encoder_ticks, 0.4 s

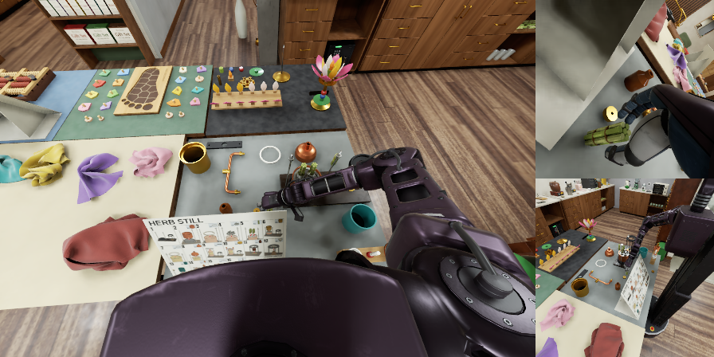R joints 60 33 -122 95 28 -12 12, 359 -32 75, 18 0 -98, 1 100 0, 38, tips 12 14 105, 20 65 106, 6 65 105, -8 34 55, -18 33 50. Torso joints 833. Base. Camera 116 -7 776, 47 -3 -88, -7 -100 0
2732,2427,660,3129,2366,1908,2189,38,12,14,105,20,65,106,6,65,105,-8,34,55,-18,33,50,833,0,0,2048

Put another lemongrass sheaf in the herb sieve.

2731,2427,662,3129,2364,1907,2189,22,12,23,105,20,56,106,6,57,105,-8,34,55,-18,33,49,833,0,0,2048
